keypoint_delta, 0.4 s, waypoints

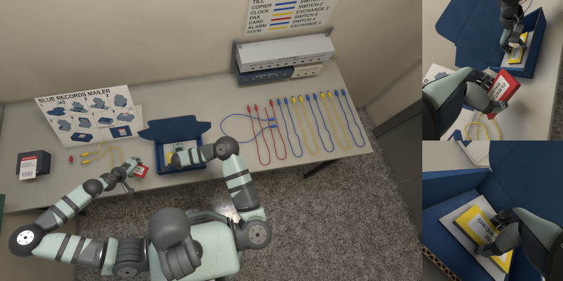R -170 1203 373, -1 100 -4, -24 3 97, 56, tips 13 2 104, 18 72 105, 4 71 105, -10 71 102. L -346 1096 270, 2 100 3, -39 3 -92, 50, tips 13 -12 104, 17 -75 107, 3 -74 106, -10 -70 102. Base. Camera 2084, 0 94 35, 100 0 0

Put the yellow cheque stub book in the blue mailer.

R500480500504500486496500514t500493500i500510500m500510500r500511500 L508500504507500513493500487t499482497i500504501m500515497r500500500 B500500500
